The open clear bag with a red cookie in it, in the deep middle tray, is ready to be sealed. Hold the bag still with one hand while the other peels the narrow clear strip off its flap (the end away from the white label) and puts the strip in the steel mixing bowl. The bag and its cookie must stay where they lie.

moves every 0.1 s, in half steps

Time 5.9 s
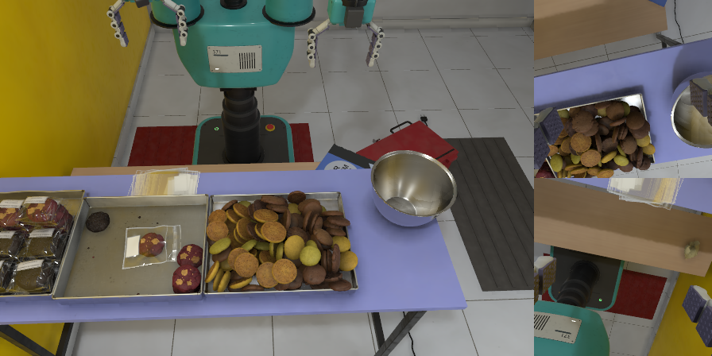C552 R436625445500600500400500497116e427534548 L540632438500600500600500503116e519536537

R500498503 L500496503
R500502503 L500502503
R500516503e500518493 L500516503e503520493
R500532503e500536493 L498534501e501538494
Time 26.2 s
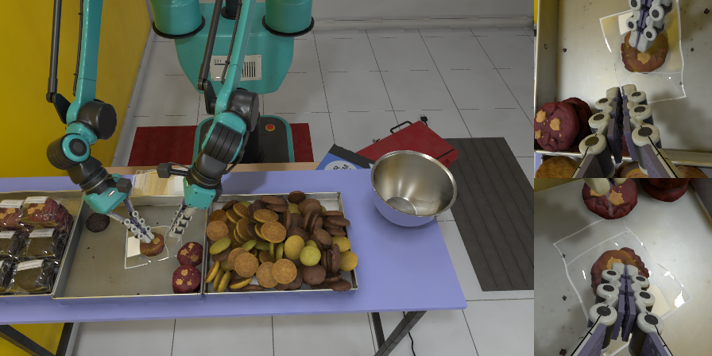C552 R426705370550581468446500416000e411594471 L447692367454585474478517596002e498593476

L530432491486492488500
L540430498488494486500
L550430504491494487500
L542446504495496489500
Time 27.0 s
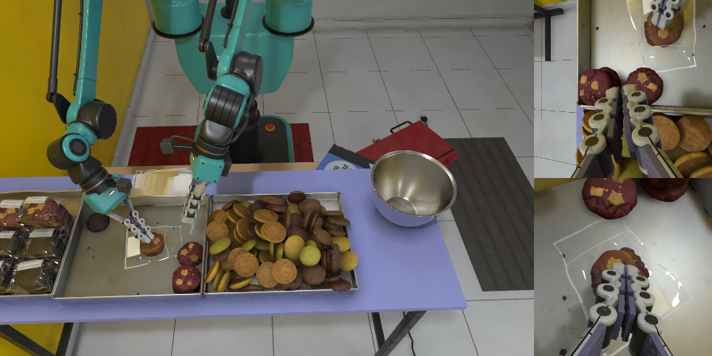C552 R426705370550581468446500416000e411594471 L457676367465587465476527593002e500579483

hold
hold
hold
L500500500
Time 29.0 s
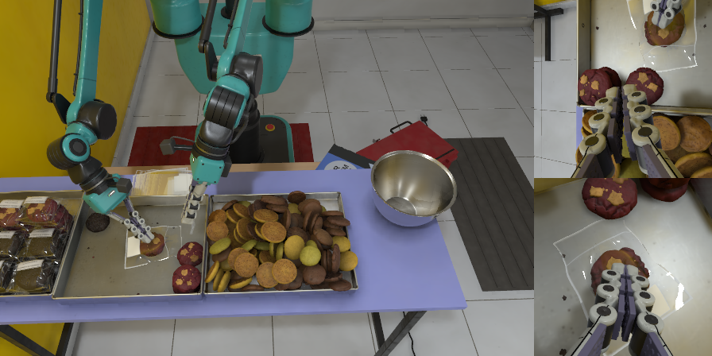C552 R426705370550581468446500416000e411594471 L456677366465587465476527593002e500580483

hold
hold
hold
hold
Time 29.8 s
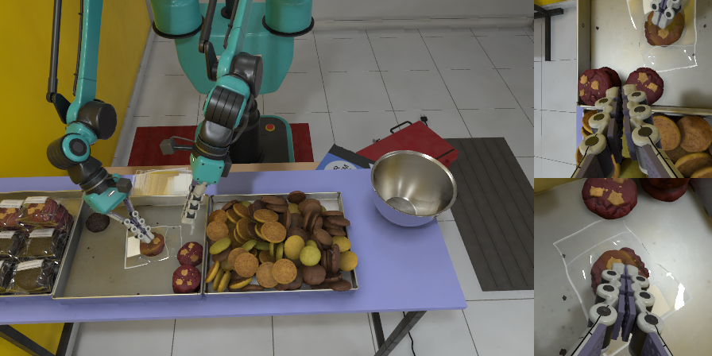C552 R426705370550581468446500416000e411594471 L456677366465587465476527593002e500580483

hold
hold
hold
hold
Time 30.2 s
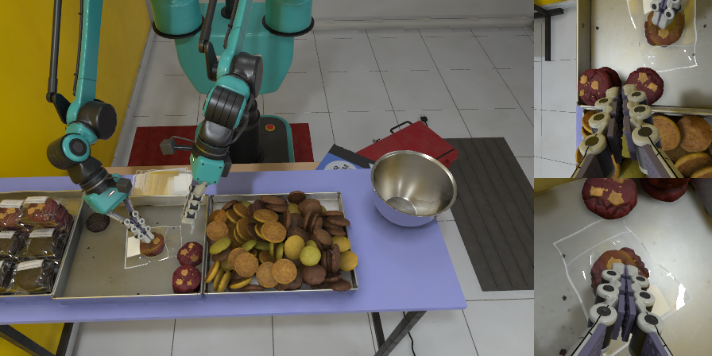C552 R426705370550581468446500416000e411594471 L456677366465587465476527593002e500580483

hold
hold
hold
hold
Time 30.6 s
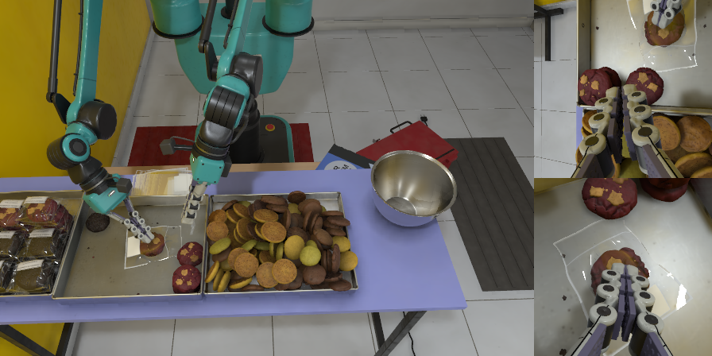C552 R426705370550581468446500416000e411594471 L456677366465587465476527593002e500580483

hold
hold
hold
hold
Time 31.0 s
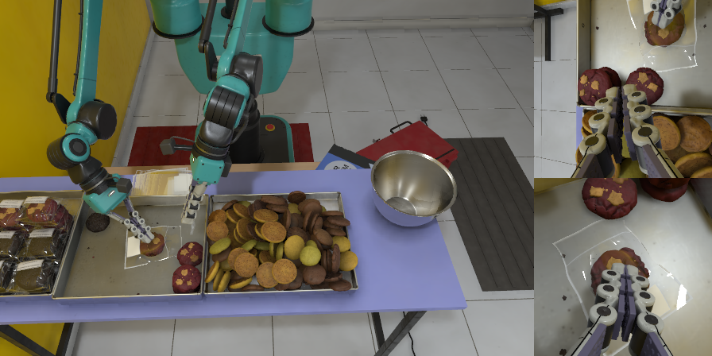C552 R426705370550581468446500416000e411594471 L456677366465587465476527593002e500580483

hold
hold
hold
hold
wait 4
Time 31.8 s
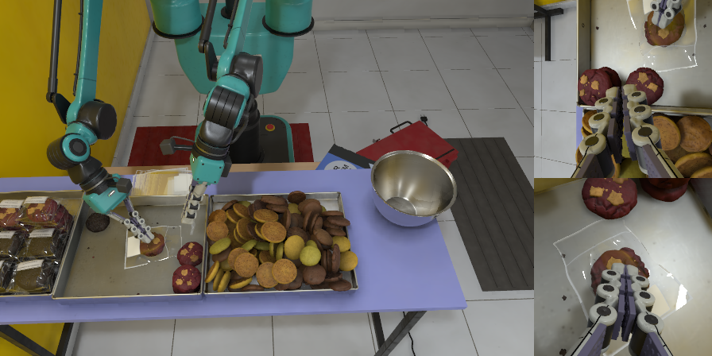C552 R426705370550581468446500416000e411594471 L456677366465587465476527593002e500580483

hold
hold
hold
hold
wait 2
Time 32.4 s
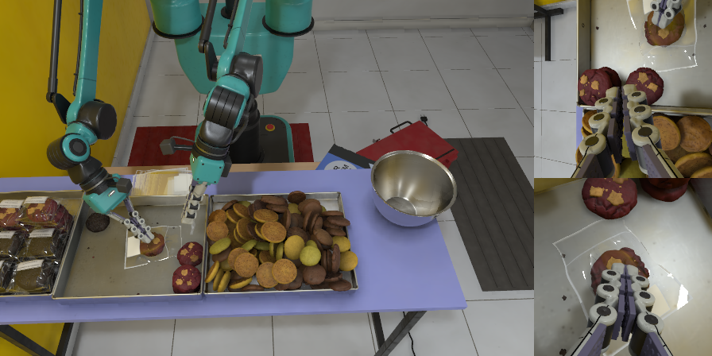C552 R426705370550581468446500416000e411594471 L456677366465587465476527593002e500580483

hold
hold
hold
hold
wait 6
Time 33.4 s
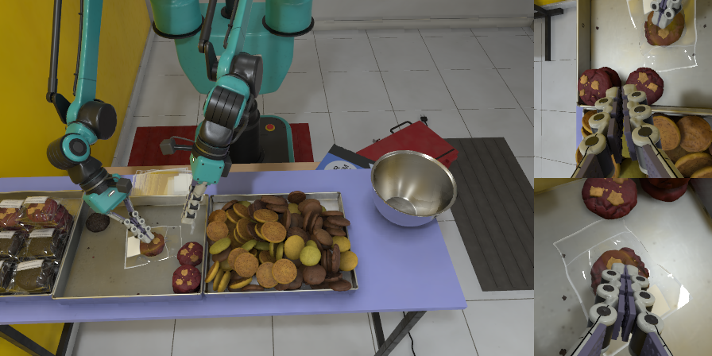C552 R426705370550581468446500416000e411594471 L456677366465587465476527593002e500580483

hold
hold
hold
hold
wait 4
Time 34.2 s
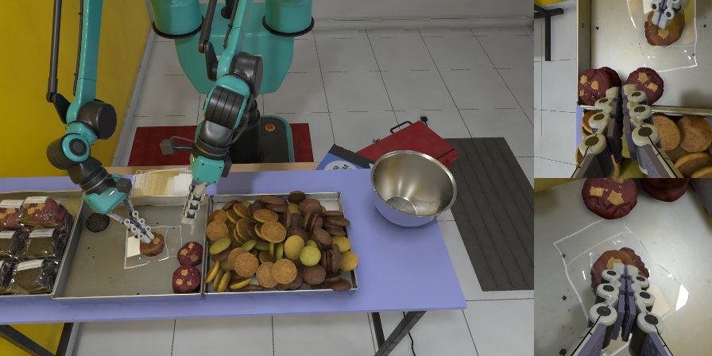C552 R426705370550581468446500416000e411594471 L456677366465587465476527593002e500580483

hold
hold
hold
hold
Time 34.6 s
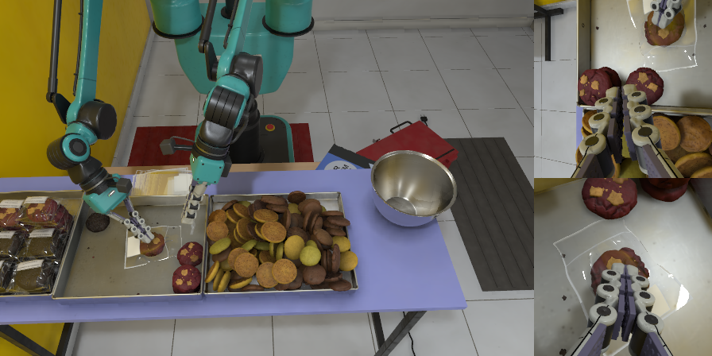C552 R426705370550581468446500416000e411594471 L456677366465587465476527593002e500580483

hold
hold
hold
hold
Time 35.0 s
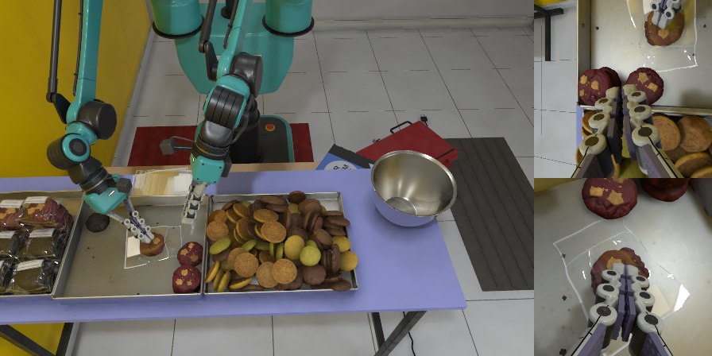C552 R426705370550581468446500416000e411594471 L456677366465587465476527593002e500580483

hold
hold
hold
hold
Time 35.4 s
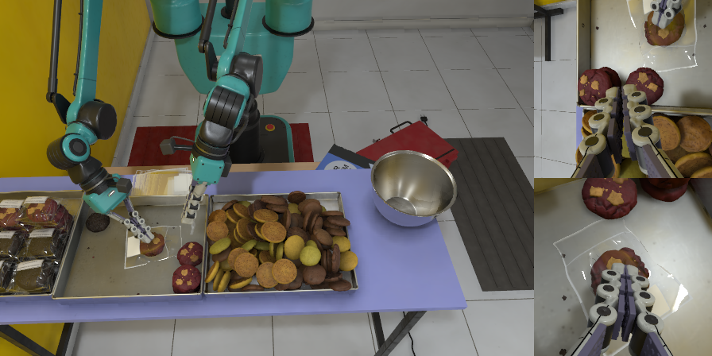C552 R426705370550581468446500416000e411594471 L456677366465587465476527593002e500580483

hold
hold
hold
hold
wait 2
